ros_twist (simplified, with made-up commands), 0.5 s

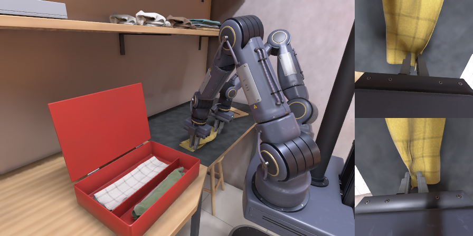R 405 -184 16, 14 -1 -99, 99 -10 14, 14. L 427 34 16, 14 -1 -99, -99 9 -14, 13. Base. Camera 56 736 471, 51 -77 -38, -83 -56 2

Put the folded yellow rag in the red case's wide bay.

right_twist: {linear: {x: 0.011, y: -0.001, z: -0.001}, angular: {x: -0.01, y: -0.07, z: 0.00}}
right_gripper: {position: 0.005}
left_twist: {linear: {x: 0.010, y: 0.000, z: -0.001}, angular: {x: -0.01, y: -0.06, z: 0.00}}
left_gripper: {position: 0.006}
cmd_vel: {linear: {x: 0.000, y: 0.000}, angular: {z: 0.000}}
